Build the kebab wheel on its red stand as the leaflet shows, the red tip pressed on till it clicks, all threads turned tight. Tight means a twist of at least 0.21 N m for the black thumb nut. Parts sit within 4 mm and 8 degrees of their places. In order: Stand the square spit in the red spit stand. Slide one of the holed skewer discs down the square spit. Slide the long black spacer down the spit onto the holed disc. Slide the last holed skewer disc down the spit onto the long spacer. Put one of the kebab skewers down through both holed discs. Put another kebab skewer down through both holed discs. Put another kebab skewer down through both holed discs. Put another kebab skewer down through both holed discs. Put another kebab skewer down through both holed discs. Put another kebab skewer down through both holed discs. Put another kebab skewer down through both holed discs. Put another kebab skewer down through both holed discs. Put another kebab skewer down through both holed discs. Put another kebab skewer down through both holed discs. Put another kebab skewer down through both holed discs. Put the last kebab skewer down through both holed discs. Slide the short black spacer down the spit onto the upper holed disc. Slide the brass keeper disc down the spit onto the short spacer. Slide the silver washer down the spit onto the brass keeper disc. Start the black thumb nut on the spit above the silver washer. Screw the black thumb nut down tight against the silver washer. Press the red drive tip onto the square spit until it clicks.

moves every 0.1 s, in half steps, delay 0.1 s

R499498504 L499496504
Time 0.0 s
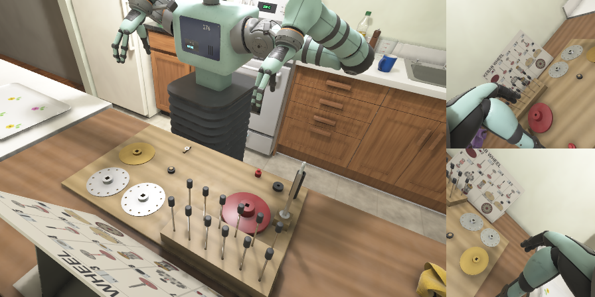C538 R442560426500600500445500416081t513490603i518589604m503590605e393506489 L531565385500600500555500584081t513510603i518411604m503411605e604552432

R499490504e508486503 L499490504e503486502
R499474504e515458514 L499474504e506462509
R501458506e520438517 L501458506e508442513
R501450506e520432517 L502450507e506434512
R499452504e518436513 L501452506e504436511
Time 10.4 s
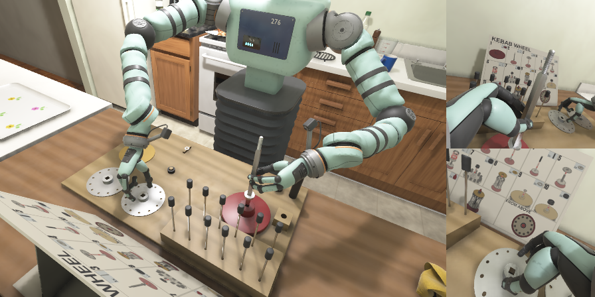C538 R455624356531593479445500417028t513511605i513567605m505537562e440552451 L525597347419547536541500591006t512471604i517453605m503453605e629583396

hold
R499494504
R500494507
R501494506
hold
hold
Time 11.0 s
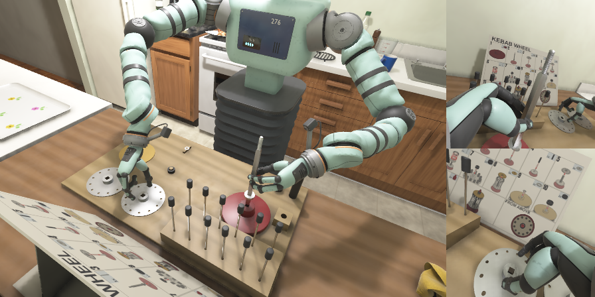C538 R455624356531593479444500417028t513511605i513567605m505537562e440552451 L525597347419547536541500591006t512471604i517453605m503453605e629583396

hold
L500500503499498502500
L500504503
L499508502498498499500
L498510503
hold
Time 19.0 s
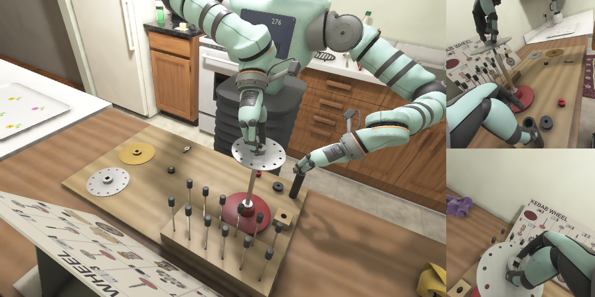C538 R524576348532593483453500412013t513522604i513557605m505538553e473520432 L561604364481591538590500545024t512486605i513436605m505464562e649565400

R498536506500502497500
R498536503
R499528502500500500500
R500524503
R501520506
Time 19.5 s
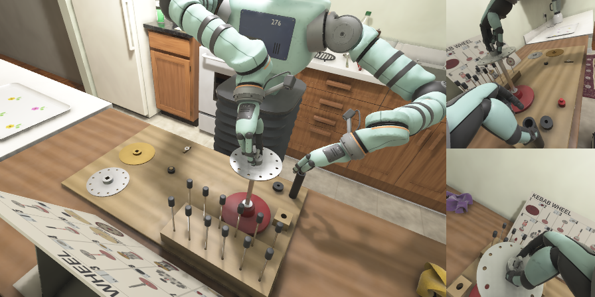C538 R524584348533593483453500412013t513522604i513557605m505538553e472526431 L561604364481591538590500545024t512486605i513436605m505464562e649565400

R499512504
hold
hold
hold
R499522504
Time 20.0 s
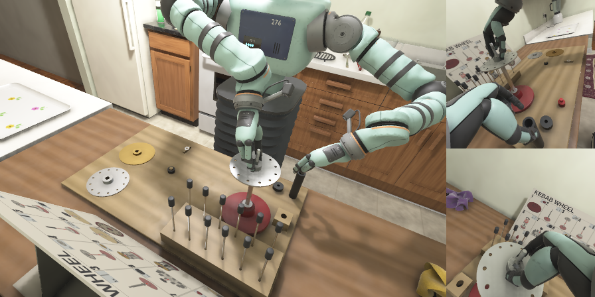C538 R524587348533593483453500412013t513522604i513557605m505538553e473528431 L561604364481591538590500545024t512486605i513436605m505464562e649565400

R499552504
R499570502
R497578500
R500582503
R499580504499500502500t502510497i501491498
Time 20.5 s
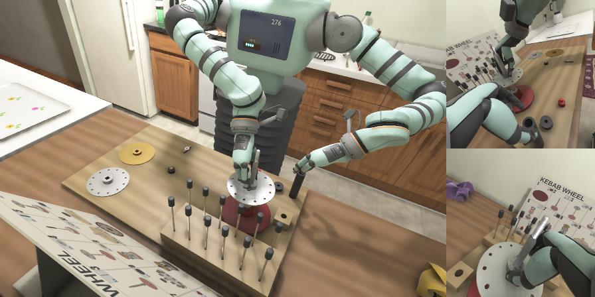C538 R524605347533593483453500412013t513522604i513557605m505538553e475538430 L561604364481591538590500545024t512486605i513436605m505464562e649565400

R499564504t502509498i501492499
R499546504t502510497i501491498
R498522503t501508498i501492498
R498504503t500504499i500495499
Rt500505499m500500501
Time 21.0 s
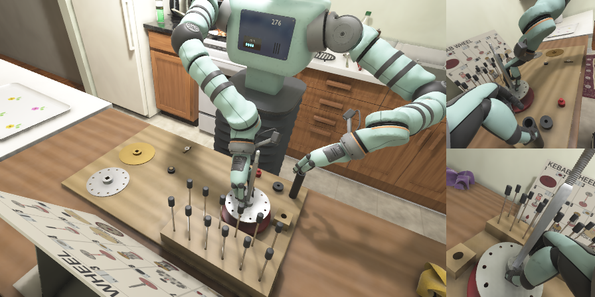C538 R524618348532593483453500412013t515522604i513557605m505538553e478549431 L561604364481591538590500545024t512486605i513436605m505464562e649565400

Ri501496499
Rt500504499i501497499 L500500503t500497500i500503500
Rt500501500i500499500 L500512503t500495500i500505500
R499498502t500499500i499500500m500500499 L500524503i500505500
Rt500499500i500501500 L500526503t500495500i500505500
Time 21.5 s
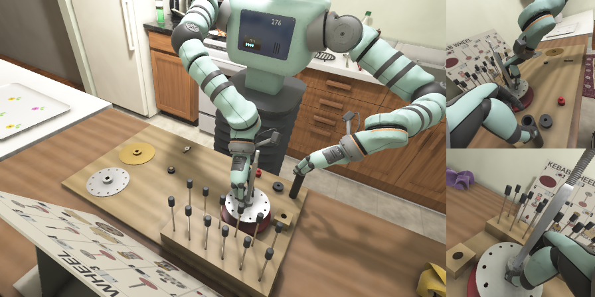C538 R524618348532593483453500412015t515521605i512558605m505538554e478549431 L561607364481591538590500544020t513483605i513439605m505464562e649566400

Rt500498500i500502500 L500518503t500496500i500505500
Rt500498500i500503500 L499508504t500496500i500505500
R498496503t500494500i500506500m500500501 Lt500495500i500505500
R495486506t498492500i500508500m500499505 Lt500495500i500505500
R486474509m500500505 Lt500498500i500502500
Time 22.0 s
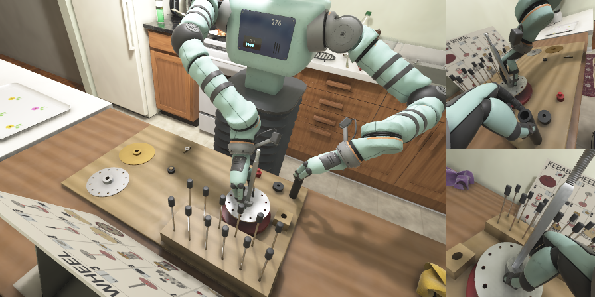C538 R524618347532593483453500412021t515516605i512563605m505538554e478549431 L561611364481591538590500544011t513478605i513445606m505464562e648569401

R458468516500498503500t498497500i500502500m500500505 Lt500497499i500504499
R429472521502496504500t499500500m500500505 Lt500492497i501508497m500500498
R406484525504496508500 Lt501490497i502510497m500500497
R396498525506496509500 L499494502t501490497i502510497
R394504525506494509500m500500501 L499482502t501490498m500500497e498502499
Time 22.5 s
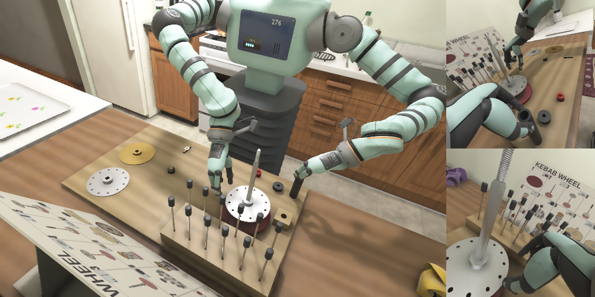C538 R507613352528595485455499411027t513512605i512566605m505537561e465541433 L561610364481591538590500544009t512477604i513447605m505464560e648569401

R394504525504494511500 L499466502
R394504525504494511500 L496438502m500500497
R394504525504494511500 L493410500
R394504525504496508500 L484400495500496500500
R394504525504496508500 L472400491500492500500m500500498
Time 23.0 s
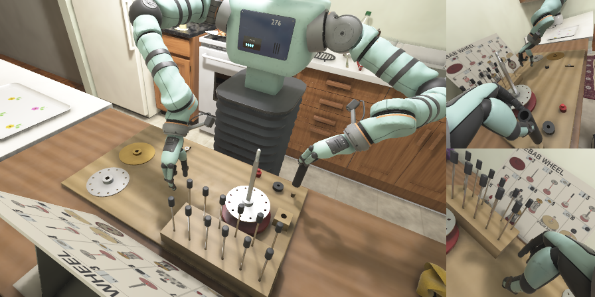C538 R477615359520598490460499408027t513512605i512566605m505537562e448538442 L560595363481591538589500545009t512476604i513447605m505464556e649562399

R394506525504494511500 L461404486499490502500
R395506523504494511500 L453408479499486502500
R395506523504496511500 L445416476502484501500t502490497m500499498
R392504524504496511500 L439422471502482501500
R394504525504496508500 L433426469500480500500
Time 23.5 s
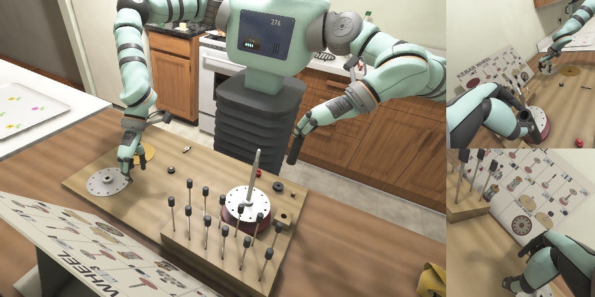C538 R448617365511599495465499406027t513512605i512566605m505537562e438536451 L547571358476591535583500556009t513476604i513447605m505463554e642550389

R400506523504496508500 L430428470497480500500
R426518519502496507500 L432428471499480502500
R455528513501498506500 L433434472499482502500
R480526507 L447460477499486502500
R495518504 L464488485499488502500
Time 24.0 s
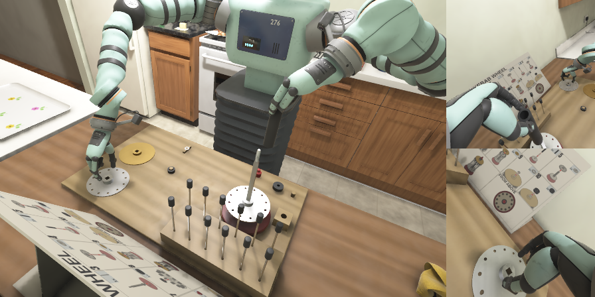C538 R427623370506600498468500405027t513512605i512566605m505537562e433539456 L528553349471591531572500569009t513476604i513447605m505463553e624542378

R503506502 L485504494
L497506500
hold
hold
L500498503
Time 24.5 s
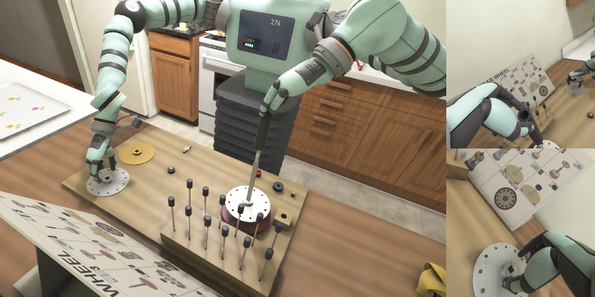C538 R427624370505600498467500405027t513512605i512566605m505537562e434541456 L525554347469590529569501572009t513476604i513447605m505463553e620542376

hold
hold
hold
hold
R505496504 L503498502
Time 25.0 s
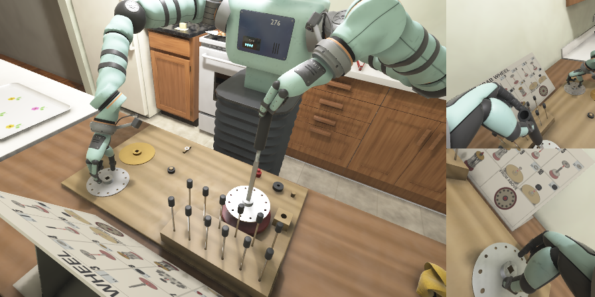C538 R427625370505600498467500405027t513512605i512566605m505537562e434541456 L525554347469590529569501572009t513476604i513447605m505463553e620542376

hold
hold
hold
Rt500499500i500501500m500500501
Rt500495501i501507501m500500510
